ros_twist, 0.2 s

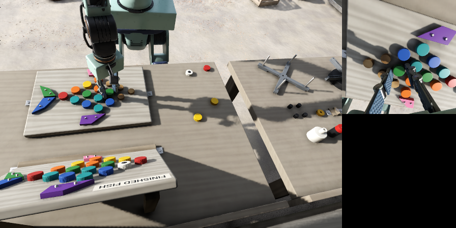R 370 -116 45, -10 -6 -99, 55 -83 0, 36. Base. Camera 868 -23 639, -53 18 -83, 14 98 13

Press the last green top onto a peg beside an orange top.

twist: {linear: {x: 0.000, y: 0.000, z: 0.002}, angular: {x: 0.02, y: -0.02, z: 0.00}}
gripper: {position: 0.045}
cmd_vel: {linear: {x: 0.000, y: 0.000}, angular: {z: 0.00}}
